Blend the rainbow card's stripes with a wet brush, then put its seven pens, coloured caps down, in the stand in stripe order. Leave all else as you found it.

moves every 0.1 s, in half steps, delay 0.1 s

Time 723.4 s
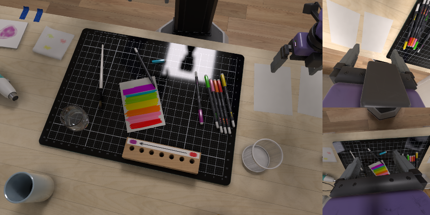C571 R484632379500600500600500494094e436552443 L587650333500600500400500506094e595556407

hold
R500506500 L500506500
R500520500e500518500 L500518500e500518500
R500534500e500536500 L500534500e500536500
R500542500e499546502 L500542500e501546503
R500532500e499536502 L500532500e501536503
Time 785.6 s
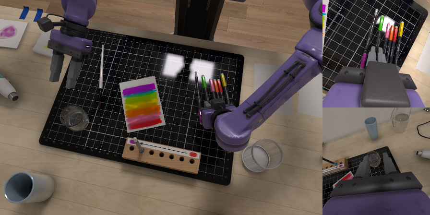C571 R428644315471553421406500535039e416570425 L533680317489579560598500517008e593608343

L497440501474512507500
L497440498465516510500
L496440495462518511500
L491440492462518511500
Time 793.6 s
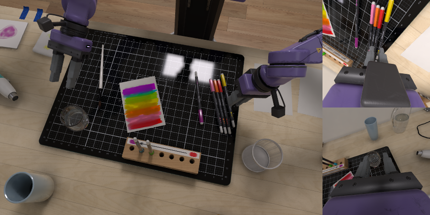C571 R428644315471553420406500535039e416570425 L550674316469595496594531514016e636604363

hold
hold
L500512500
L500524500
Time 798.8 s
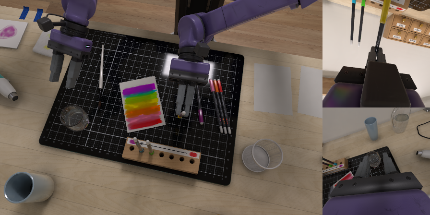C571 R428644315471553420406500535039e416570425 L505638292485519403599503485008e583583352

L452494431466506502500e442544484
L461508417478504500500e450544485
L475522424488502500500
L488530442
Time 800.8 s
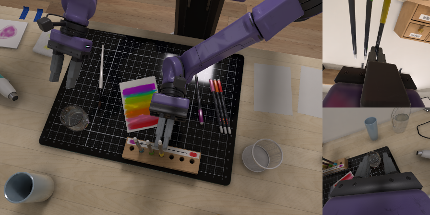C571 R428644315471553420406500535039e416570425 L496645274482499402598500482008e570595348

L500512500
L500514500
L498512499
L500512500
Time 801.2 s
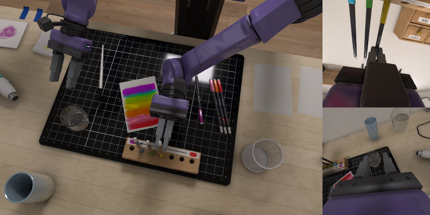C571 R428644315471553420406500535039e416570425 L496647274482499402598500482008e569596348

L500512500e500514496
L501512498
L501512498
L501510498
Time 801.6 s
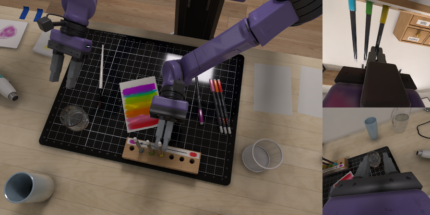C571 R428644315471553420406500535039e417570425 L496650274482499402598500482008e569598347

L500506500
hold
hold
L500500500500500500514
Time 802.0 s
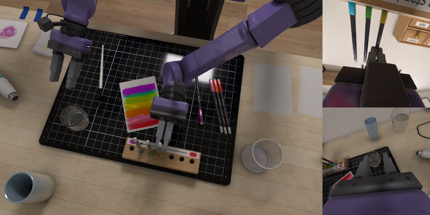C571 R428644315471553420406500535039e417570425 L496651274482499402598500482008e569599347

L500500500500500500511
hold
hold
L501500503
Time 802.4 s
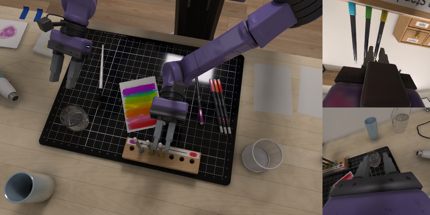C571 R428644315471553420406500535039e417570425 L496651274482499402598500482019e569599347

L504500519502500501500
L508500539504498500500
L510500547516496498500
L510500547528492497500e522468507
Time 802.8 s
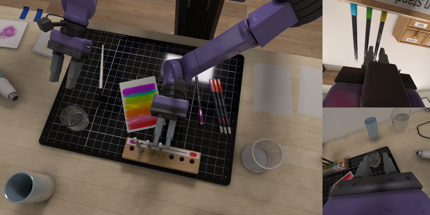C571 R428644315471553420406500535039e417570425 L496651278482501402598500482019e570597347

L513502542538490496500e526466507
L514504540544488495500e528466508
L518506538544488495500e528468508
L521506537544488495500e528472508
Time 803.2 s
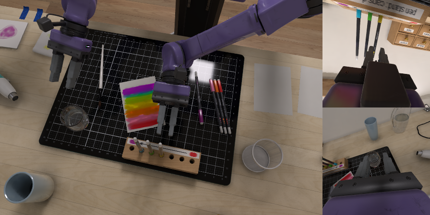C571 R428644315471553420406500535039e416570425 L499651285488524404599501488019e575591349

L527508536544488495500e529476507
L529510533545488493500e530482505
L531510530544488495500
L532512528544490495500
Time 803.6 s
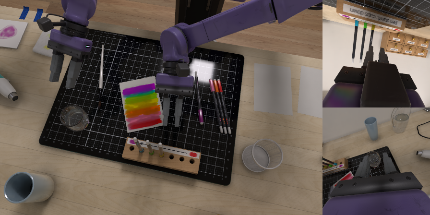C571 R428644315471553420406500535039e416570425 L503653292496549413600500496019e580587350

L535512527544488495500
L536512526545488493503
L537512524545488493500e525504497
L536514521544488495495e525510495
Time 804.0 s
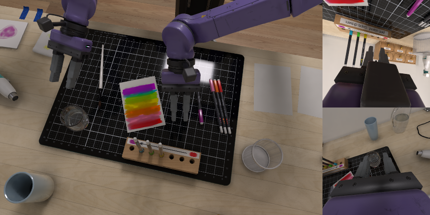C571 R428644315471553420406500535039e416570425 L509655297504571429600497502022e585586350

L537514519544488495500e523512494
L539514521544488495500e518510495
L538514522544490495500e516510494
L538514522544488495500e513512494
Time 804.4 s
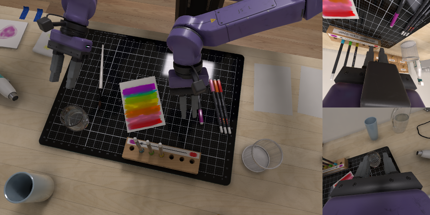C571 R428644315471553420406500535039e416570425 L516657301510587452599493508017e589588349

L538514522542488494500e509514494
L537512519542488494500
L536512521544490495503
L536512521544488495500
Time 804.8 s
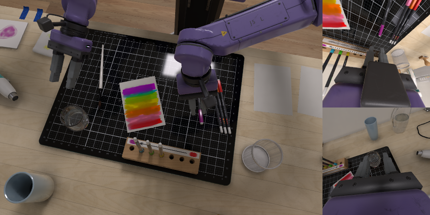C571 R428644315471553420406500535039e417570425 L523660305516596477598487512017e591590348

L538514522545488493495
L538514522543488492495
L536516521544490495500
L535518520544490495500
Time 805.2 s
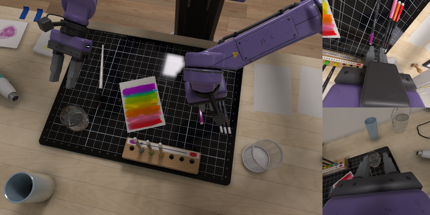C571 R428644315471553420406500535039e417570425 L530663309520598508597479515015e590593347

L535520520544488495500
L533524519542488494500
L529526518542488494500
L524530515538492493500
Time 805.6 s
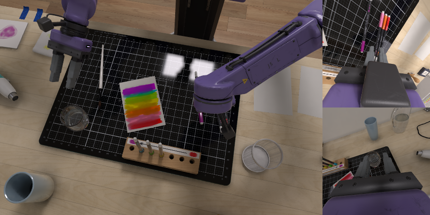C571 R428644315471553420406500535039e417570425 L536666312521592532595473515015e588598345

L518538512527494496500e492542487
L513544506e501534491
L507534504e506522494
hold
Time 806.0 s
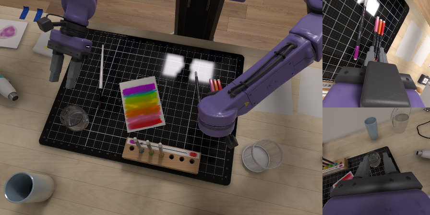C571 R428644315471553420406500535039e416570425 L539673314521586547594469514015e587604343

hold
hold
hold
L501512498
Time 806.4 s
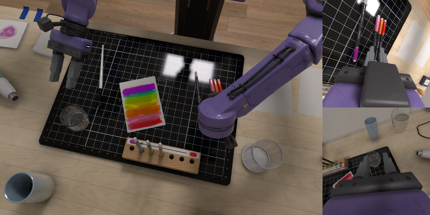C571 R428644315471553420406500535039e416570425 L539674314521586546594469514015e587604343

L500524500
L500532500500498500500
L500530500
L500524500
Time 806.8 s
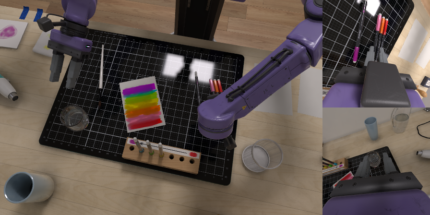C571 R428644315471553420406500535039e416570425 L539678314521586547594469515015e587607343

L500516500
hold
L496504500
L491502499
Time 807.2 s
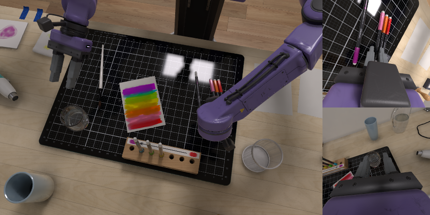C571 R428644315471553420406500535039e416570425 L539681314521586547594469515015e586608342

L487500499498500503500
L487500499497500515500
L491502499495500530500
L498506499493500541500
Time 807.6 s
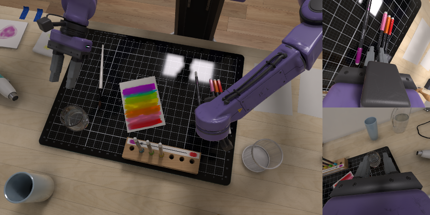C571 R428644315471553420406500535039e416570425 L536681314517587546595474515015e589608342

L501506498492500542500
L500504500495500533500
L500502500498500522500
hold
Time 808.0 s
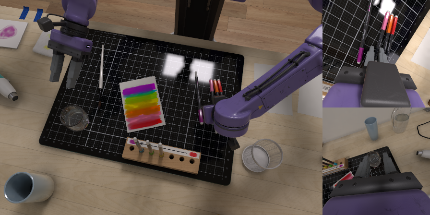C571 R428644315471553420406500535039e416570425 L536682314496591542599497516015e601610343

hold
hold
L500500500500500500485
hold
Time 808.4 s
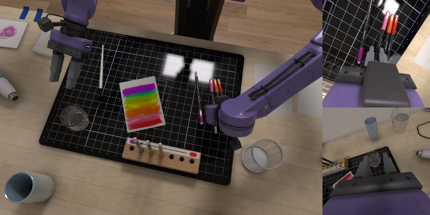C571 R428644315471553420406500535039e416570425 L536682314493591542599500516015e602610344

hold
hold
hold
hold
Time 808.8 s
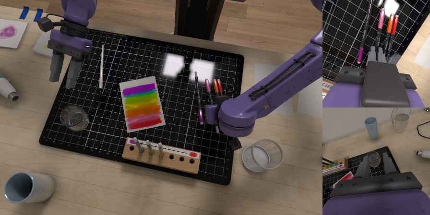C571 R428644315471553420406500535039e416570425 L536682314493591542599500516008e602610344

L499478502e508498503
L499458502497500501500e513486506
L500442500486500500500
L501442498472502499500
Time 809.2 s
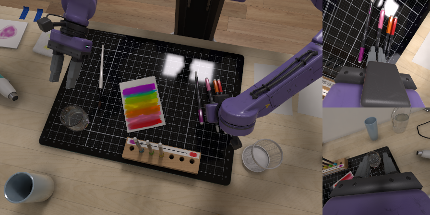C571 R428644315471553421406500535039e416570425 L536678314493591541599501516008e604608344

L499442497462504497500
L496440495457504496500
L493440493457504496500
L489442488457504496500
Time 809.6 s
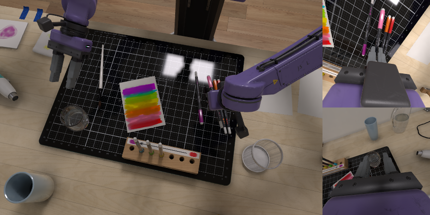C571 R428644315471553420406500535039e416570425 L536667313495598518599502514008e609599348

L485446483457504496500
L479448477456504498500
L474452474456504498500e495472511
L469456470454504497500
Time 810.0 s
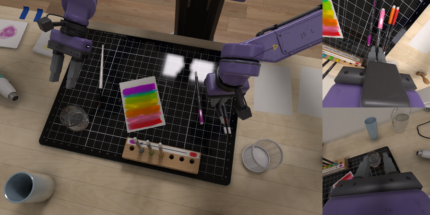C571 R428644315471553420406500535039e416570425 L533657310498600492599503510008e609592351

L467462467454504497500
L465466463454502497500
L463468462456502498500
L463470462456504498500
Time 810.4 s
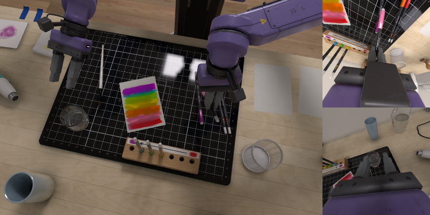C571 R428644315471553420406500535039e416570425 L527651304500593465600503508008e605587352

L463470462456504498500e469486499
L463472462454504497500e468490498
L461472461454504497500
L462474459454504497500
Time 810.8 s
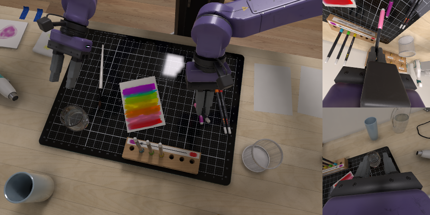C571 R428644315471553420406500535039e416570425 L520645297500580441600503504008e598585352

L463474457456504498500
L467476455456504498500
L470482450454504497500e461506494
L475486446456504498500e463514491
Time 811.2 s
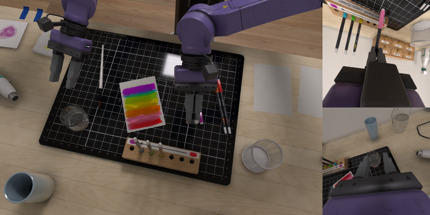C571 R428644315471553420406500535039e416570425 L514641289500561421600502501008e591583352

L483498434463504498500e469524485
L489508429472502499500e475528484
L497524434
L501532451493500500500
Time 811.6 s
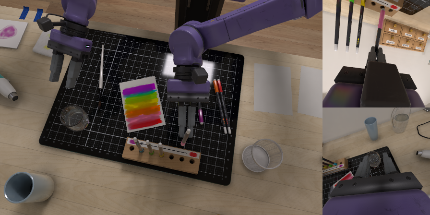C571 R428644315471553420406500535039e416570425 L511640277499543410600500499008e586588349

L502524471
L502512489
hold
hold
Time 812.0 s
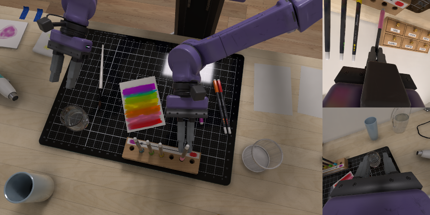C571 R428644315471553420406500535039e416570425 L511644272499542409600500499008e585590348

hold
hold
L501504498
L501508498
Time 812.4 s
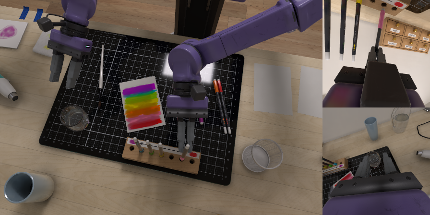C571 R428644315471553420406500535039e416570425 L511644272499542409600500499008e585590348

L500512500
L500514500
L500514500
L500512500
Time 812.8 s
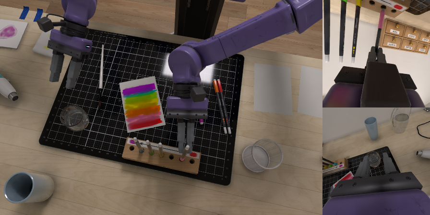C571 R428644315471553420406500535039e416570425 L511646272499542409600500499008e584591348

L500512500
L500512500
L500512500
L500514500
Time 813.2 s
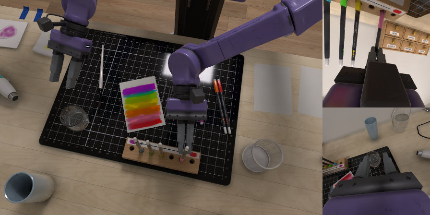C571 R428644315471553420406500535039e416570425 L511648272499542409600500499008e584592348

L500518500
L501516498e502514494
L500512500
L502510501
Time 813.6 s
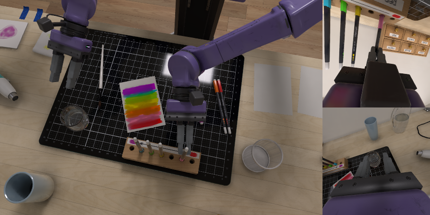C571 R428644315471553421406500535039e416570425 L511651272499542409600500499008e584594347

L500512500
L500512500
L500510500
hold
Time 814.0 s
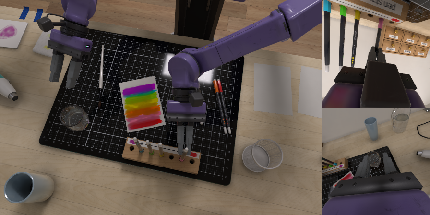C571 R428644315471553420406500535039e416570425 L511653272499542409600500499008e583595346

hold
hold
L500498500500500500515
L500498500500500500511
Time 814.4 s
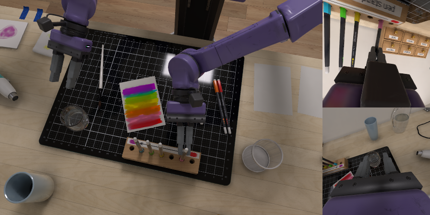C571 R428644315471553420406500535039e416570425 L511654272499542409600500499008e583595346

hold
hold
L501500503
L500500522501500498500
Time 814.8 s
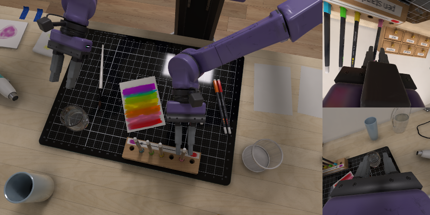C571 R428644315471553420406500535039e416570425 L511653272499542409600500499019e583594346

L502500542504500498500
L503500554516496498500
L505502555528492497500e507482507
L509504556539490494500e510484507
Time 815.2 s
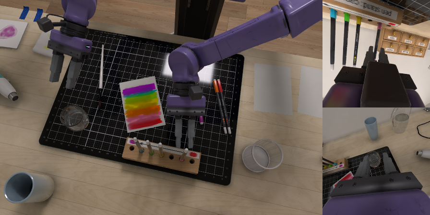C571 R428644315471553420406500535039e416570425 L511654279501546411600499500019e584591348

L515508555545490493500e513486506
L521510552545490493500e513488506
L527512551545488493500e514492504
L533514548545488493500
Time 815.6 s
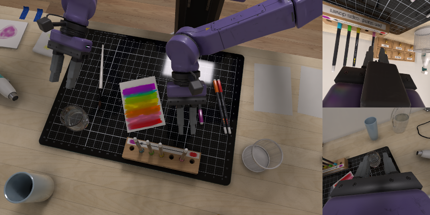C571 R428644315471553420406500535039e416570425 L514655289508567426600495506019e586589349

L538516544545488493503
L542518539544488495500
L543518537544488495500
L544518535545488493500
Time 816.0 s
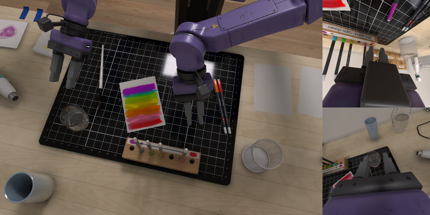C571 R428644315471553420406500535039e416570425 L521658297515584448599489511019e590589349

L544518535545488493497e518514495
L545518534545488493500
L545520534547488494493
L548520533547488494500
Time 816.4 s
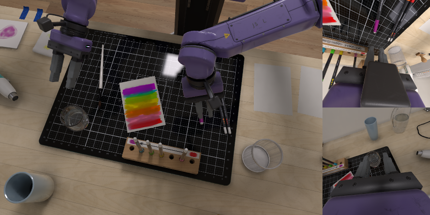C571 R428644315471553420406500535039e417570425 L528661303521594473597482514015e593591348

L546522532545488493500
L543522533544490495500
L541526532544490495500
L538530529542490494500
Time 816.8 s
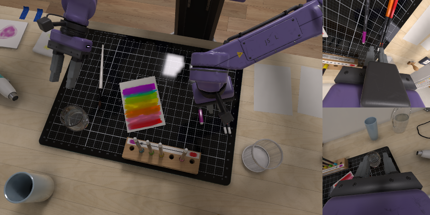C571 R428644315471553420406500535039e417570425 L536665309525597501596475514015e595593347

L534534524539490494500
L524540518528492494500
L516544513e502530489
L507532507506498499500
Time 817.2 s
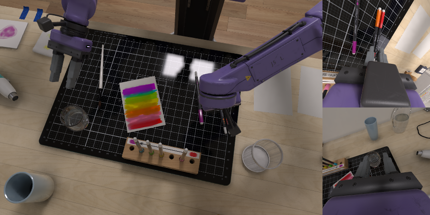C571 R428644315471553420406500535039e417570425 L542671313527593524594469514015e594598345

hold
L502504501
L500500500
hold
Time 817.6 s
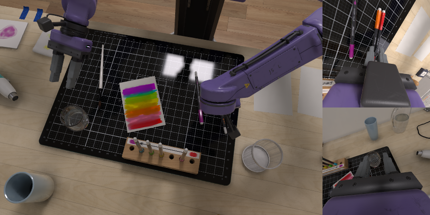C571 R428644315471553420406500535039e416570425 L543675314527593525594469514015e595600345

L500502500
L500512500
L500522500
L500530500
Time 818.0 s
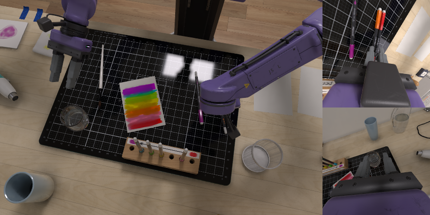C571 R428644315471553420406500535039e416570425 L542676314527593525594469514015e594601345

L500530500
L499524502
L500516500
hold
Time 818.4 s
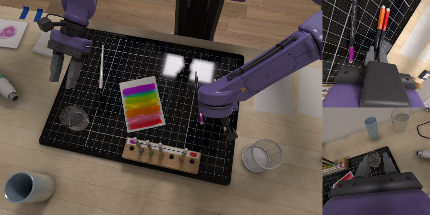C571 R428644315471553420406500535039e416570425 L542681314527593525594469514015e594603344

L497504501
L491502499
L487502499499500502500
L487502499497500515500
